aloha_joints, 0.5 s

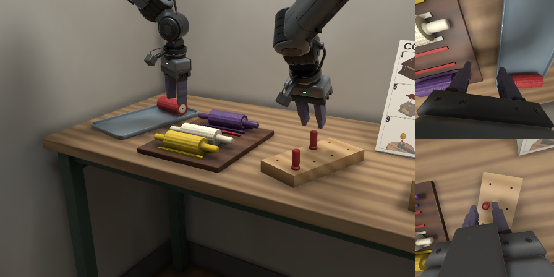R joints -28 8 -44 87 37 -33 14, 195 -82 106, 43 -1 -90, -3 -100 0, 31. L joints -8 50 -45 90 -29 -42 56, 223 356 102, 5 7 -100, 40 91 8, 54. Torso joints 765. Base. Camera -809 -456 459, 77 53 -35, 55 -83 -3
[-0.146, 0.879, -0.791, 1.564, -0.504, -0.735, 0.978, 0.58, -0.494, 0.148, -0.771, 1.511, 0.652, -0.582, 0.248, 0.33, 0.765, 0.000, 0.000, 0.000]

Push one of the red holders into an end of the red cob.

[0.227, 0.867, -1.116, 1.338, -0.537, -0.802, 0.126, 0.58, -0.494, 0.149, -0.771, 1.512, 0.651, -0.583, 0.248, 0.33, 0.765, 0.000, 0.000, 0.000]
